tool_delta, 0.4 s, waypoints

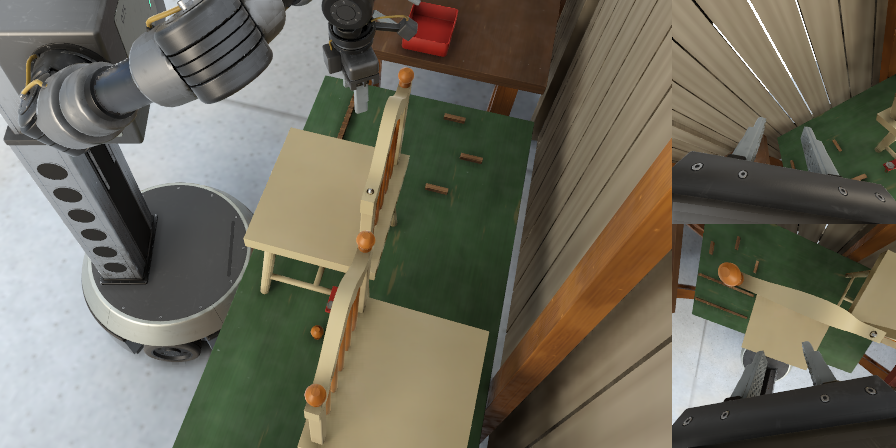R 38 797 730, 7 100 3, 31 1 -95, 50. L 152 894 1036, 87 42 -26, -48 64 -59, 50. Base. Camera 1375, 1 86 51, 100 -1 0

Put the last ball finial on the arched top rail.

R388584596503509484500 L500500500 B500500500
